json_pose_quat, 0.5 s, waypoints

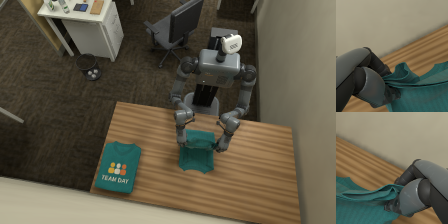R 611 -152 195, 13 27 -96, 99 0 14, 0, tips 15 38 125, 24 51 125, 6 53 125, -13 48 121. L 609 62 196, 14 -27 -95, -99 1 -14, 0, tips 17 -37 124, 24 -52 125, 6 -54 125, -13 -47 121. Base. Camera 1005 -209 1557, -41 -7 -91, -16 99 0
{"right": {"position": [0.611, -0.152, 0.195], "rotation": [0.047, -0.691, -0.707, -0.142], "gripper": 0.000, "thumb": [0.015, 0.038, 0.125], "index": [0.024, 0.051, 0.125], "middle": [0.006, 0.053, 0.125], "ring": [-0.013, 0.048, 0.121]}, "left": {"position": [0.609, 0.062, 0.196], "rotation": [0.044, 0.687, -0.711, 0.144], "gripper": 0.000, "thumb": [0.017, -0.037, 0.124], "index": [0.024, -0.052, 0.125], "middle": [0.006, -0.054, 0.125], "ring": [-0.013, -0.047, 0.121]}, "base": [0.000, 0.000, 0.000]}

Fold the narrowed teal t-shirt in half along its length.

{"right": {"position": [0.645, -0.152, 0.149], "rotation": [0.070, -0.698, -0.705, -0.099], "thumb": [0.022, 0.076, 0.106], "index": [0.022, 0.030, 0.115], "middle": [0.006, 0.042, 0.119], "ring": [-0.012, 0.048, 0.120]}, "left": {"position": [0.642, 0.062, 0.149], "rotation": [0.067, 0.693, -0.711, 0.101], "thumb": [0.022, -0.072, 0.106], "index": [0.022, -0.031, 0.115], "middle": [0.006, -0.042, 0.119]}}
